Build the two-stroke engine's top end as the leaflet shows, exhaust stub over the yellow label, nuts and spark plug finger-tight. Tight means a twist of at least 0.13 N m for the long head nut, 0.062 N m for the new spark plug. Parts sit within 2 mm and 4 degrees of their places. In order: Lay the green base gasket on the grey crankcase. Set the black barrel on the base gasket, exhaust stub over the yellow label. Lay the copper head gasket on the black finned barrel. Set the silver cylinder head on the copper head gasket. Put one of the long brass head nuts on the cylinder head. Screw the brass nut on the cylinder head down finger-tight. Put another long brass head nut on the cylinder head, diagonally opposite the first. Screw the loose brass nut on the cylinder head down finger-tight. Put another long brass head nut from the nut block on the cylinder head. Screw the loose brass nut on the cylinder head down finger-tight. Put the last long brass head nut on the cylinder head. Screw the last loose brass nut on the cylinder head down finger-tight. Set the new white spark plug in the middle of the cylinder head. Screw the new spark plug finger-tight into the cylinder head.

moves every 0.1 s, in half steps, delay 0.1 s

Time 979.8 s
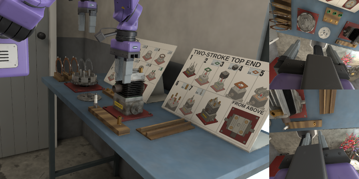C516 R494553452500600500572500430028e486460378 L446519552500600500560500420094e364445542

R498608496500418500500
R498580498502450500500
R498558500
R500532500
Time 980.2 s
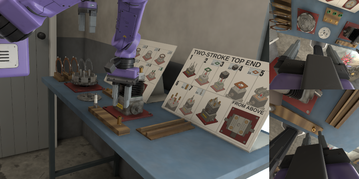C516 R494572451499600500597500476028e494471381 L446519553500600500560500420094e365445542

R500516500500498498500
hold
hold
hold
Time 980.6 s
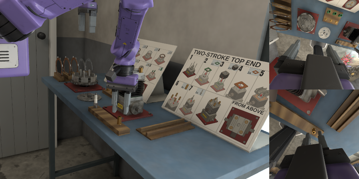C516 R494576451500600500598500479028e495473382 L446519553500600500560500420094e365445542

hold
hold
R500512502500498500500
R498524502e509514509
R498534502500496500500
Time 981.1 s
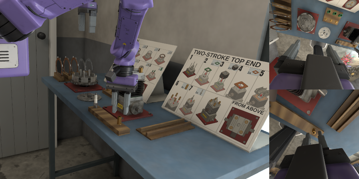C516 R494577451500600500598500480028e495473382 L446519553500600500560500420094e365445542

R500534502
R500524500
hold
hold
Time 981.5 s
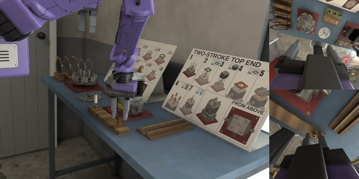C516 R494582451500600500598500481028e497476385 L446519553500600500560500420094e365445542

hold
R500500500500500500472
hold
hold
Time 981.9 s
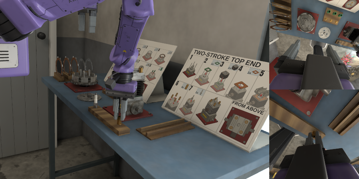C516 R494582451500600500598500481012e497476385 L446519553500600500560500420094e365445542

hold
R500496500
R500476500
R500448502500494500500
R503408508500458500500e480478460
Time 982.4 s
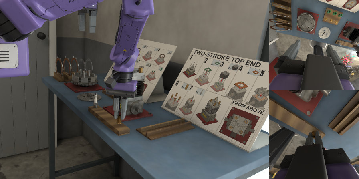C516 R494581451500600500598500481012e496475385 L446519553500600500560500420094e365445542

R506376517500414500500e479482454
R511356529500380500500e480484462
R514350544498366500500e485480486
R516354558498362500500e492478515
